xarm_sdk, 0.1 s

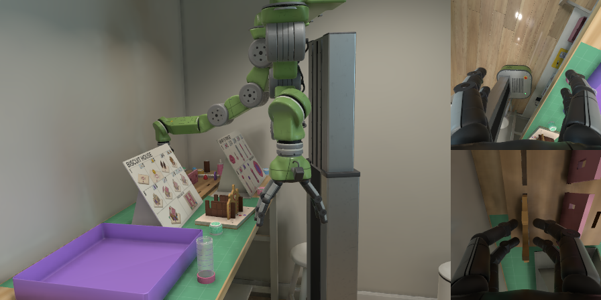R 531 -430 74, 0 0 -100, -95 30 0, 23, tips 18 -19 146, 18 20 146, -18 20 146, -18 -20 146. L 132 493 190, 0 0 -100, 100 1 0, 126, tips 18 74 147, 18 -74 147, -18 -74 147, -18 74 147. Base. Camera 309 1351 496, -4 -99 -16, -100 4 -3
right.set_servo_cartesian([531.2, -429.6, 73.7, -180.0, 0.1, -107.7])
right.set_gripper_position(156)
right.move_thumb(18.4, -19.5, 146.0)
right.move_index(18.4, 19.7, 146.2)
right.move_middle(-18.4, 20.0, 146.4)
right.move_ring(-18.4, -19.8, 146.5)
left.set_servo_cartesian([132.4, 492.6, 189.6, 179.9, 0.2, 90.4])
left.set_gripper_position(850)
left.move_thumb(18.4, 74.0, 146.6)
left.move_index(18.4, -74.1, 146.5)
left.move_middle(-18.4, -74.1, 146.5)
left.move_ring(-18.4, 74.1, 146.5)
base.move(0.0, 0.0, 0.0)

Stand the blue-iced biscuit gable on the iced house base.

right.set_servo_cartesian([531.4, -429.7, 73.7, -180.0, 0.1, -107.8])
right.set_gripper_position(114)
right.move_thumb(18.4, -15.5, 146.0)
right.move_index(18.4, 15.7, 146.2)
right.move_middle(-18.4, 16.0, 146.4)
right.move_ring(-18.4, -14.8, 146.5)
left.set_servo_cartesian([132.4, 492.5, 189.7, 180.0, 0.2, 90.4])
base.move(-0.1, 0.1, 0.0)
